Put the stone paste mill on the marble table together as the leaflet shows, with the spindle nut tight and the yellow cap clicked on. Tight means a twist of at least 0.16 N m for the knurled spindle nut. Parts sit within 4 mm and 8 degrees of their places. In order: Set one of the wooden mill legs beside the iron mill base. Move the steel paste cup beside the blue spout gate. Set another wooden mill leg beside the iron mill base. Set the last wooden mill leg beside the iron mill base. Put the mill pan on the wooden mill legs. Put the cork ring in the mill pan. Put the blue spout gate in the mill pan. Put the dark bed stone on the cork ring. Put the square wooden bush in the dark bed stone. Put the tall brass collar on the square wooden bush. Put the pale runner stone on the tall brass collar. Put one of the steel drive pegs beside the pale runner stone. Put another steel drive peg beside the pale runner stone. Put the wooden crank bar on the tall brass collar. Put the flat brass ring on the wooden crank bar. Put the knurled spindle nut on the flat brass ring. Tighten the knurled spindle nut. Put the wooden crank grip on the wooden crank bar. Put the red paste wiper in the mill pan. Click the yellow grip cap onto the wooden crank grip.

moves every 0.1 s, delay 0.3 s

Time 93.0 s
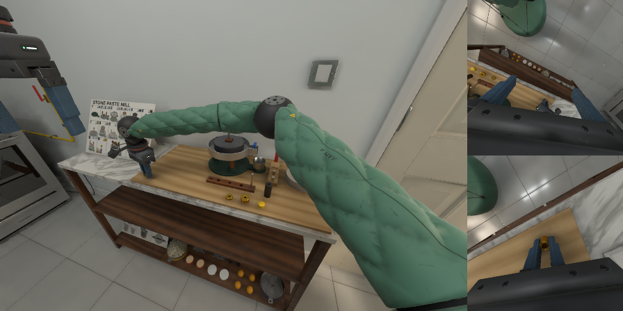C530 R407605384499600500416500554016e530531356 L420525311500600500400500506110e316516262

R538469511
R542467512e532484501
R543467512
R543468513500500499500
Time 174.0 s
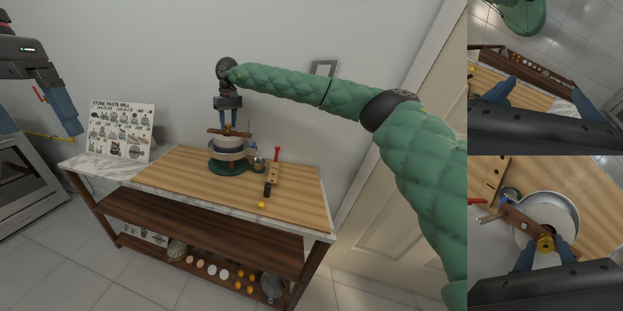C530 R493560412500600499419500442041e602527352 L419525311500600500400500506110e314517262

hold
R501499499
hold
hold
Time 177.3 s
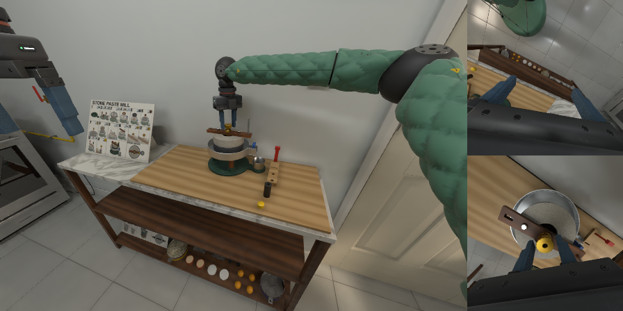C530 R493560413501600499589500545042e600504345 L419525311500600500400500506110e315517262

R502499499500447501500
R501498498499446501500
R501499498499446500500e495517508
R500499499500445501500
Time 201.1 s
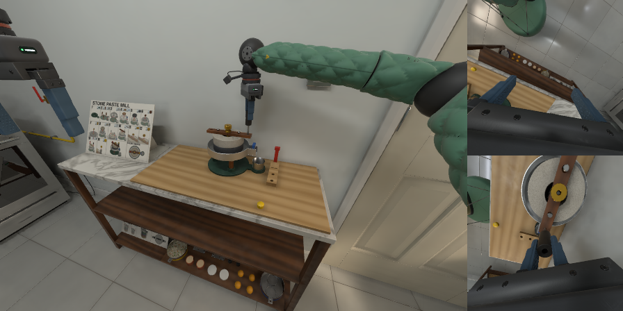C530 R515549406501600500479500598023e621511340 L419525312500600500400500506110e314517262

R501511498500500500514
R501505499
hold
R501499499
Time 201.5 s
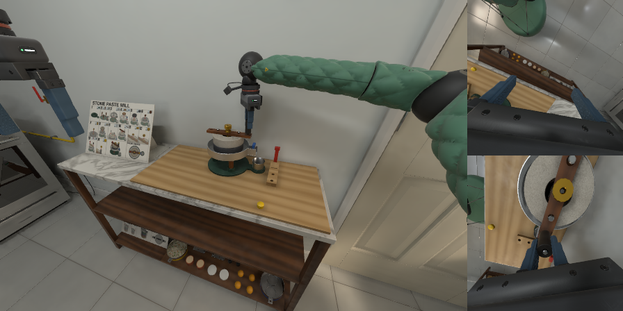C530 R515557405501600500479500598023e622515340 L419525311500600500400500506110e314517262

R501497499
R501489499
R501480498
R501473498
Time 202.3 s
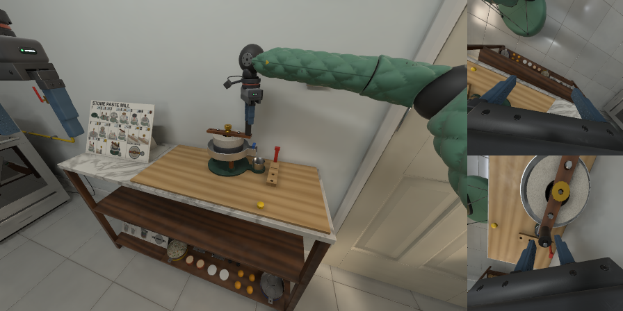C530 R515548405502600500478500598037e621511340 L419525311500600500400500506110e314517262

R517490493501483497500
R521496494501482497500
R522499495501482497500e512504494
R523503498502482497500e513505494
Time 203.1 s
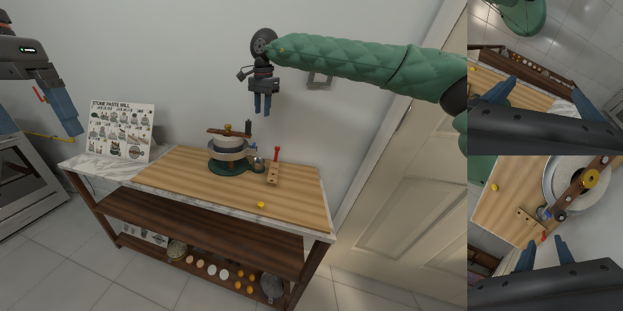C530 R530543402508599507435500576037e632511334 L419525312500600500400500506110e314517262

R526521507503482498500
R525526509503482498500
R523531511503482498500e515520495
R521538511503484498500e515522495
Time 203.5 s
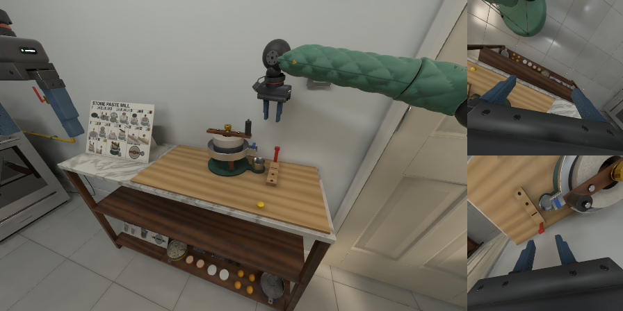C530 R539550404508599512419500558040e638516331 L419525312500600500400500506110e314517262

R516541509502487499500e511523498
R511535507501491500500e507520500
R506522503501496500500e503516502
R502510500501498500500e500510503
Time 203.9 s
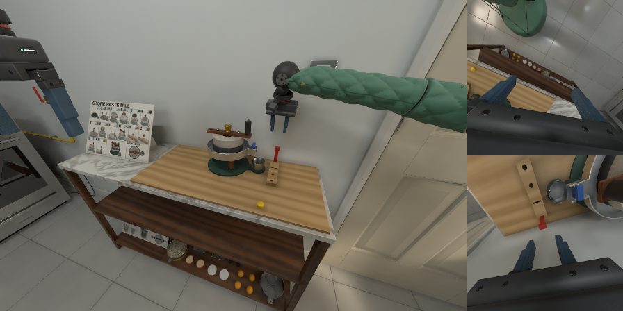C530 R548565409507598518407500536040e646524327 L419525312500600500400500506110e314518262

R501502499
hold
hold
R501504500500501500500
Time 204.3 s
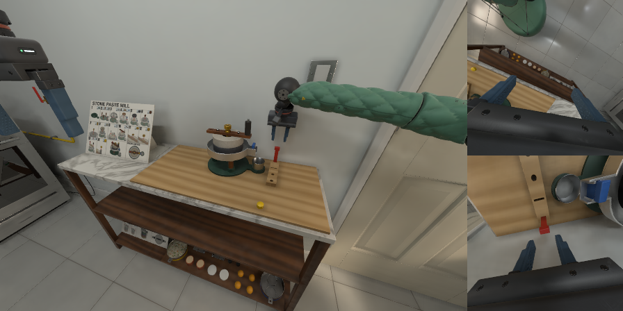C530 R550574411506598520404500529040e649531327 L418525312500600500400500506110e314518262

R501511500500502500500
R501518499500503500500
R501521499500503500500
R500518500
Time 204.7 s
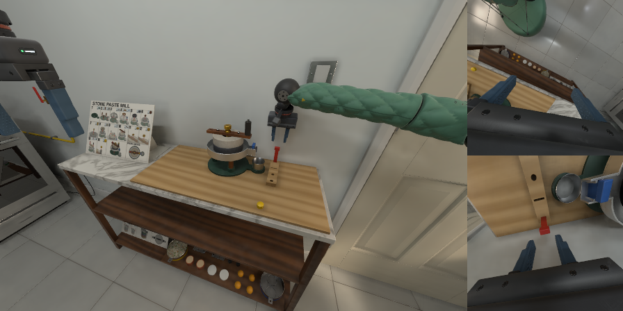C530 R550576411506598520405500530040e649531327 L419525312500600500400500506110e314518262

R500513499
R501505499
R501500499
hold
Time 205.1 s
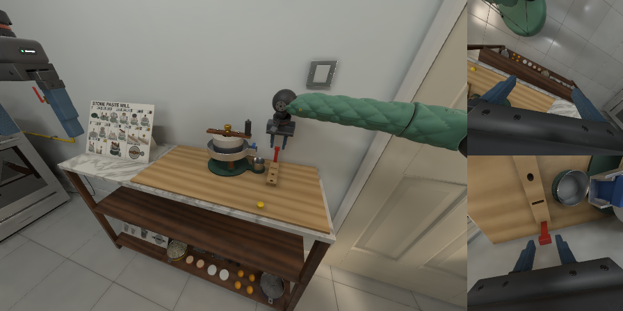C530 R550585411507598519406500533040e649536328 L419525312500600500400500506110e314518262

R501499499500500500460
R501499499
hold
hold
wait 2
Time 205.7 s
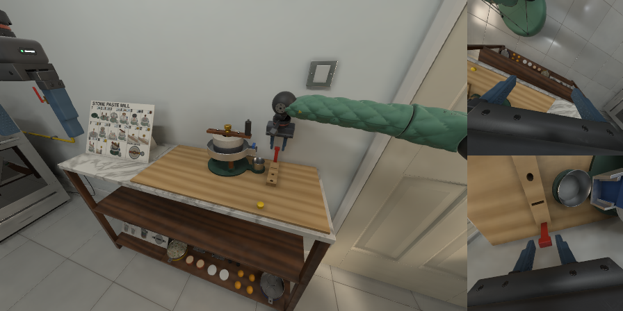C530 R550586411507598519406500533040e649536328 L419525312500600500400500506110e314518262

R501494499
R501487499
R500475499
R499462498e494483501
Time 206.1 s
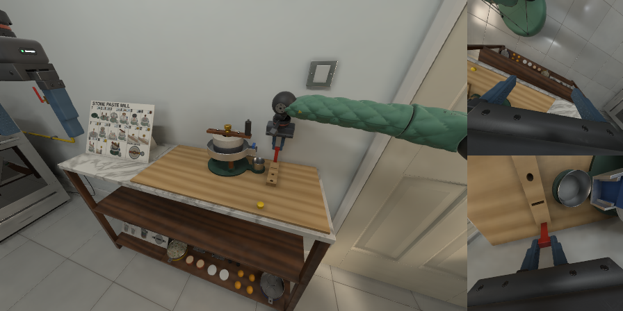C530 R550585411507598519406500533023e649536328 L419525312500600500400500506110e314518262

R497454498e492478501
R496449498
R494448499
R492449499
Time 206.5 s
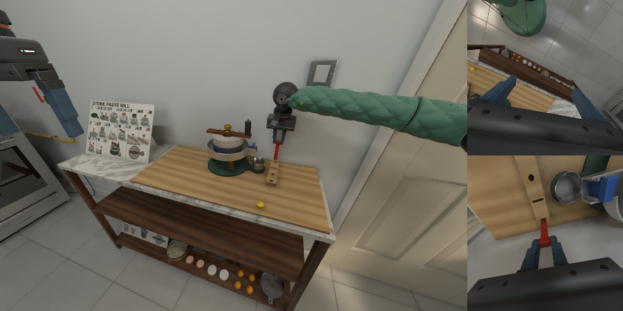C530 R550573411507598519406500533023e648528327 L419525311500600500400500506110e314518262

R488449498
R485451498e480477507
R479452499e475475509
R475456499
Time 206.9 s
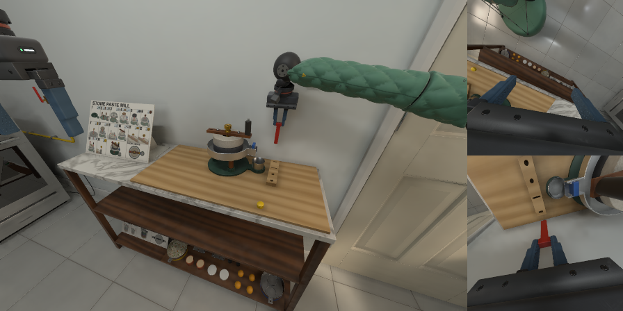C530 R546551411507598519406500533023e643519328 L419525312500600500400500506110e314518262

R469461500
R463466501
R458474502501499500500
R454481502
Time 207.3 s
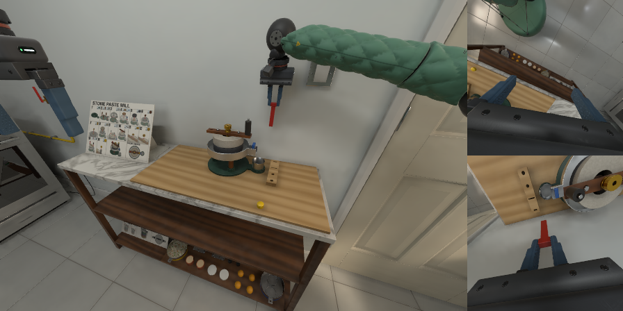C530 R536531411507598519406500533023e631508332 L419525312500600500400500506110e314517262

R451490503e456490518
R451498504e457494517
R453504504e457499518
R454510505e457504518
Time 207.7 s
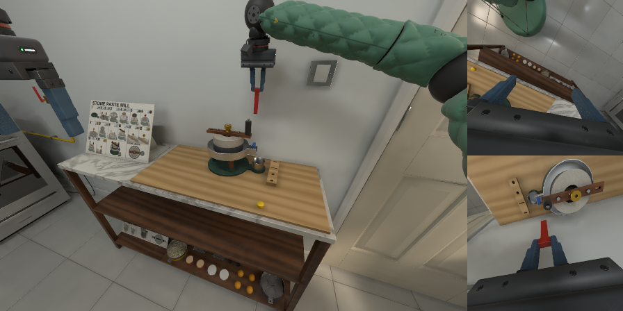C530 R516521412507598520405500532023e614501339 L419525312500600500400500506110e314517262

R454515506e457507517
R455519507500499501500e459510516
R459522507
R464525506
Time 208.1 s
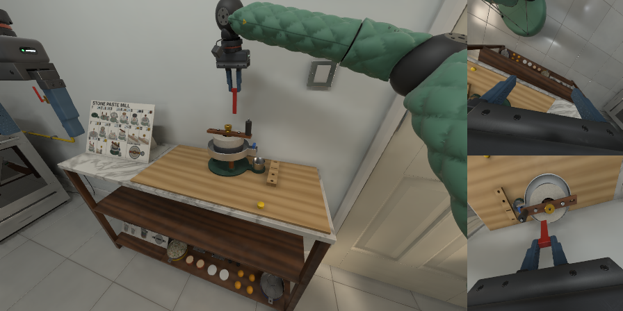C530 R498523414507598520405501532023e601500344 L419525312500600500400500506110e314517262

R472524506
R484519504
R494511501
R499504500
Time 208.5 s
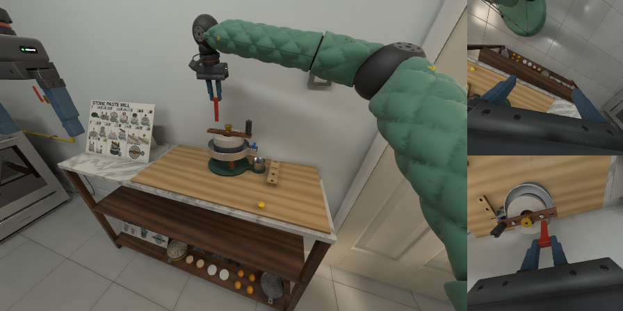C530 R477535418507598519405500532023e583505350 L419525311500600500400500506110e315517262

hold
hold
hold
R501501499501500499500
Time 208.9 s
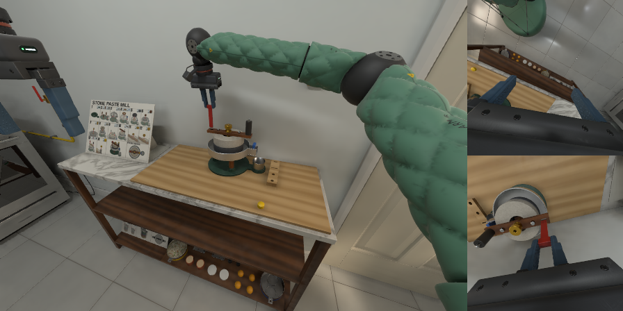C530 R474540419506598520405500532023e582507351 L419525311500600500400500506110e315517262

R501503499
R501504499
R501504499
R501504498
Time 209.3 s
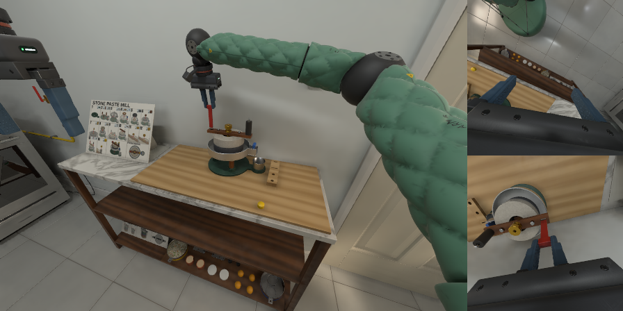C530 R474541419507598520405500532023e582507351 L419525311500600500400500506110e315517262

R501503498
R501503498
hold
R501499499
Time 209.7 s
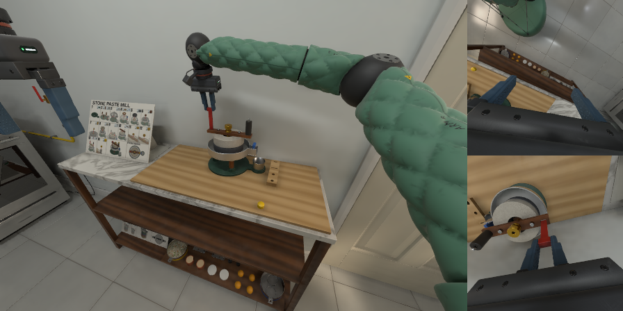C530 R474543419507598520405501532023e582508351 L419525311500600500400500506110e315517262

hold
hold
R501503499
R501509499
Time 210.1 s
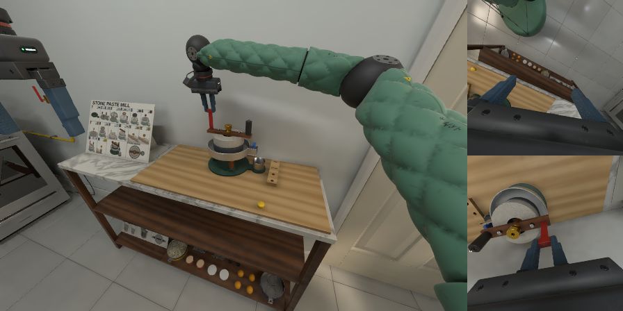C530 R474544419507598520405500532023e582509352 L419525311500600500400500506110e315517262

R501515499
R501518499
R501519499
R501520499
R501519498
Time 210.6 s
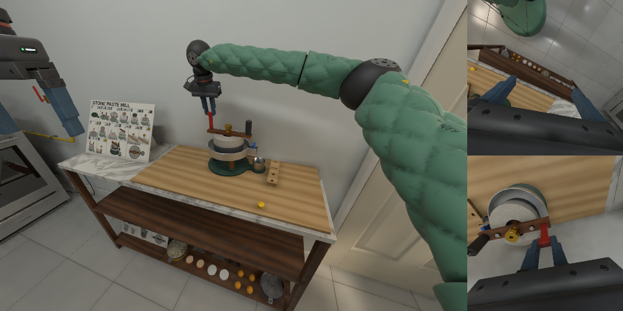C530 R474548419507598520405501532023e583511352 L419525311500600500400500506110e315517262

R501518499499500500500
R501515499
R501512499500500500510
R501505499501500500508
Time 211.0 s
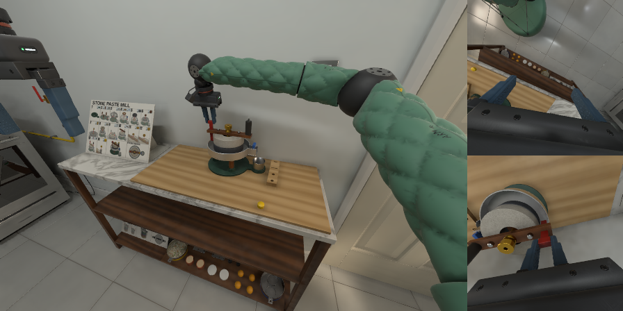C530 R474559419507598520405501532023e584516354 L419525311500600500400500506110e315517262

hold
R501498498
R501497498
R501490498
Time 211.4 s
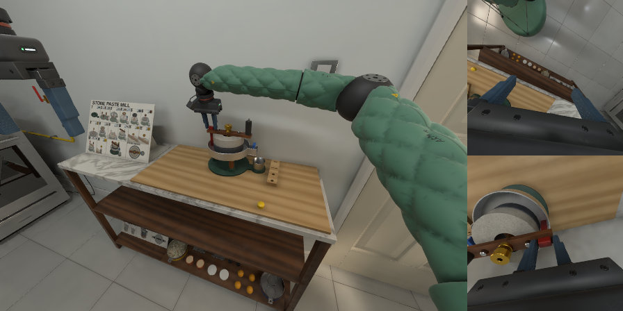C530 R474564419507598520405501532033e585518354 L419525311500600500400500506110e315517262

R502481497
R506472491499500501500
R511470484498500501500
R519480473497500501500e517492494
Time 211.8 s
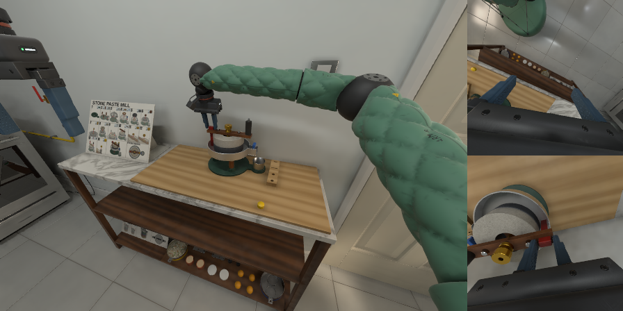C530 R474561419507598520405501532031e585516354 L419525311500600500400500506110e315517262

R525492463497500501504
R528504458497500501500
R529512457496500501505
R529518458496500501500
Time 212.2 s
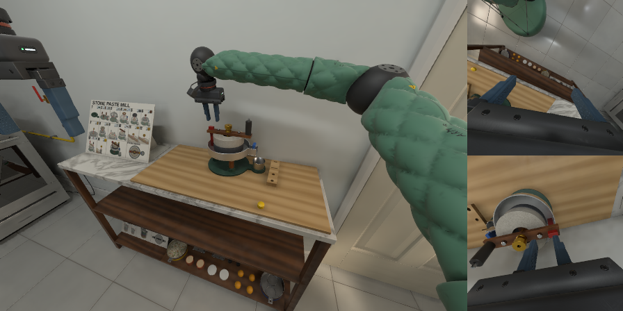C530 R480552410506598517405501532031e595512350 L419525311500600500400500506110e315517262

R528521457497500501500
R527523458497500501500e532514491
R528525458496500501503e532515490
R527527459496500501500e531518490
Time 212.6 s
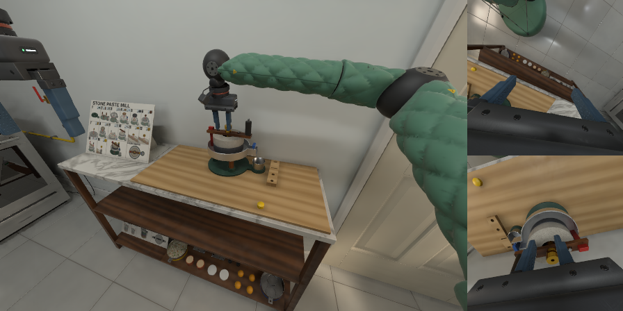C530 R492558392505599513405500531036e611516346 L419525312500600500400500506110e314517262

R526528460496500501500e530519490
R527529460497500501500
R526529461497500501503
R525530462496499501500
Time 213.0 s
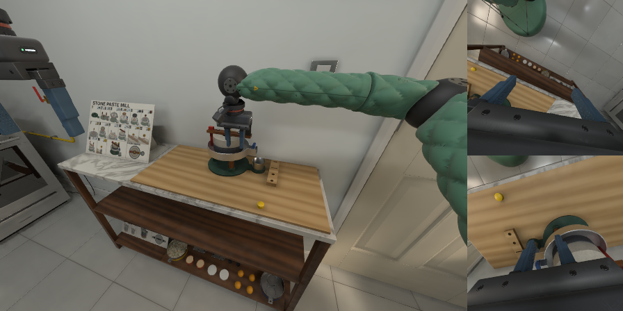C530 R503569375503600509405500531039e626522341 L419525312500600500400500506110e314517262

R525530463496499501500
R524530465497500501500e525519486
R521529467497500501500e522517487
R516524475497500501500
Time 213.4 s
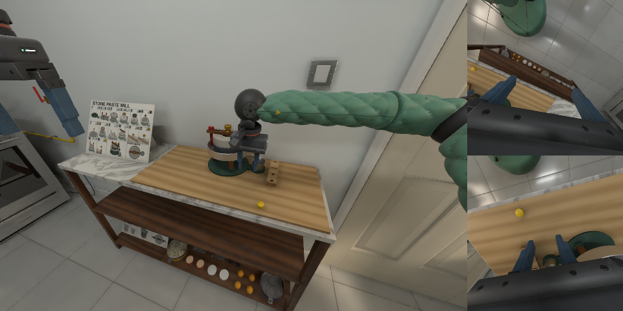C530 R513581360502600505405500531042e636529336 L419525312500600500400500506110e314517262

R510516485
R505508493
hold
hold
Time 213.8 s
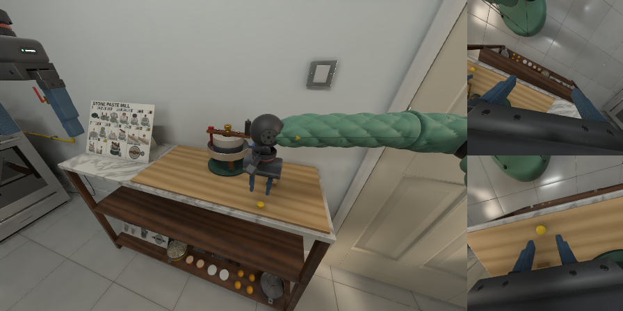C530 R522594347500600501405500531042e647537330 L419525312500600500400500506110e314518262

hold
R501504499
R501511499
R501518499
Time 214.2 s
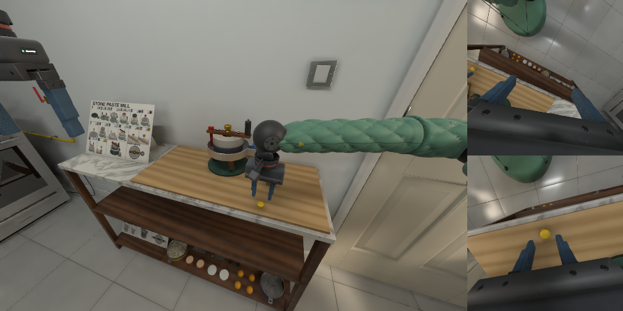C530 R523596346500600500405500531042e648537330 L419525312500600500400500506110e314518262

R500521499
R500519499
R501513499
R501506499500500500500e500502501
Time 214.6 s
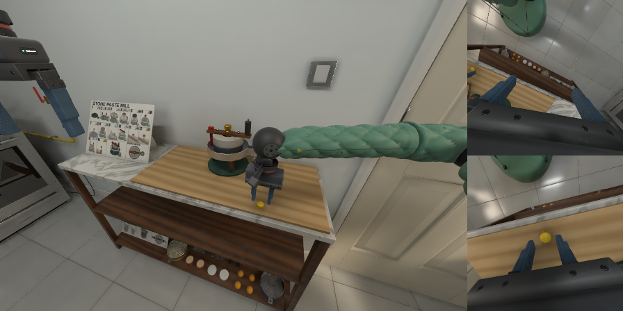C530 R523602346500600500405500531042e648540330 L419525312500600500400500506110e314517262

hold
hold
R500498500500500500460
R501499500500500500460
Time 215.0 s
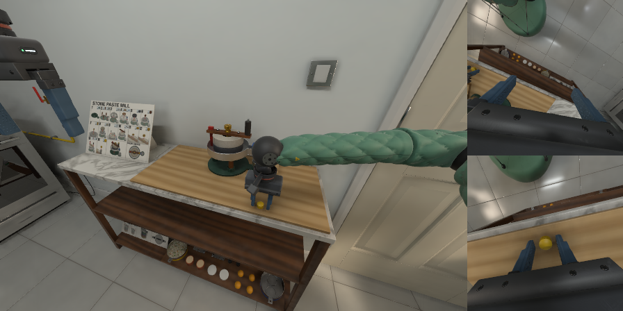C530 R523607346500600500405500531042e648543331 L419525312500600500400500506110e314517262

R501499499500500500460
R501499498500500500460
hold
hold
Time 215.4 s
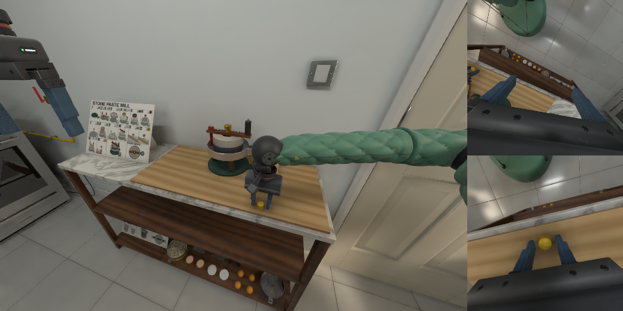C530 R523607346500600500405500531029e648543331 L419525312500600500400500506110e314517262

R500497500
R500491501
R500483503
R500473509
R499464516
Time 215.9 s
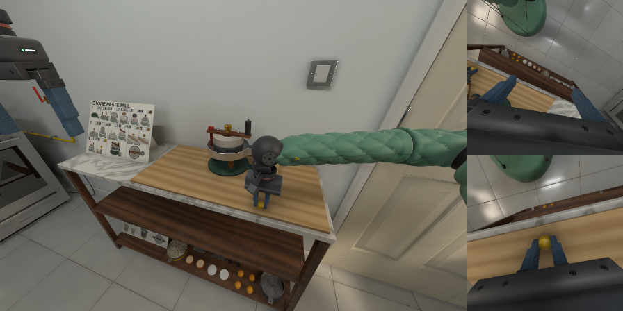C530 R523606346500600500405500531023e647542331 L419525312500600500400500506110e314517262

R497458523e492480503
R496455527e490478504
R496455530e489481505
R497455532e487483506
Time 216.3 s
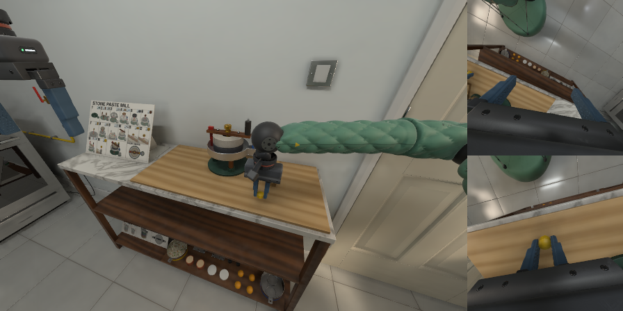C530 R522594352500600500405500531023e646535331 L419525312500600500400500506110e314517262

R497457532e485484507
R496457532e483484508
R496458533e482485509
R495458535e480485510
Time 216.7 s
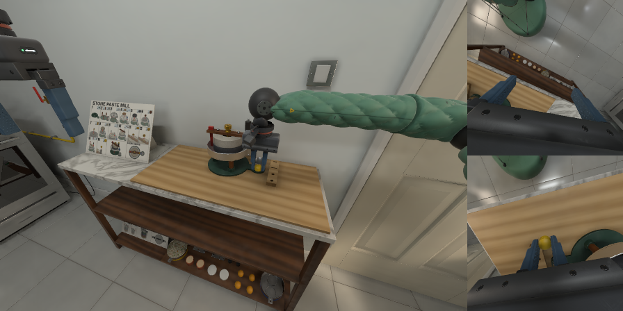C530 R521576364500600499405500531023e642528332 L419525312500600500400500506110e314517262

R496460536e478485510
R496460538e477486510
R496464539e475488511
R495467539e473489512
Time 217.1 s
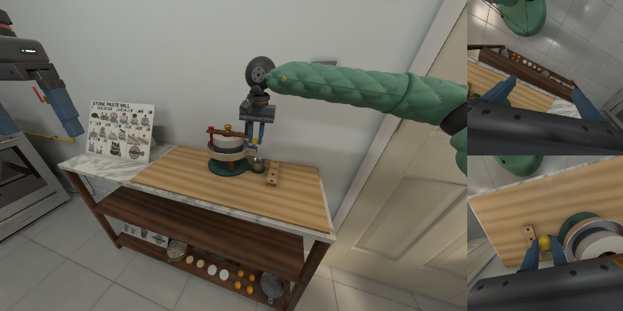C530 R518556381500600499405500531023e633519336 L419525312500600500400500506110e314518262

R496479533e475494512
R497491528e480500511
R499505519e487506509
R500512510
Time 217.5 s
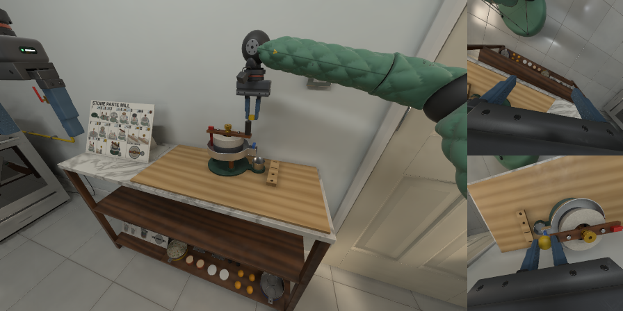C530 R516543396500600499405500531023e625514339 L419525312500600500400500506110e314517262

R500509503
R500503500
hold
hold
